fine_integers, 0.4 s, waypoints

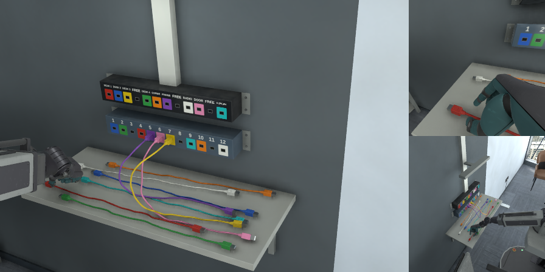R 608 247 38, -3 59 -81, 100 3 -1, 9, tips 15 27 122, 15 67 123, 6 36 87, -8 31 78, -18 32 70. Base. Camera -254 -810 820, 76 45 -46, 49 -87 -5
60782,24748,3759,-18249,-18780,-5883,920,1464,2748,12181,1548,6727,12281,617,3610,8677,-827,3142,7832,-1839,3237,7035,0,0,0

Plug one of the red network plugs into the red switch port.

60996,28388,2707,-18438,-18657,-5844,890,1466,2771,12159,1541,6794,12280,617,3619,8638,-827,3138,7822,-1817,3255,7054,18,3,2
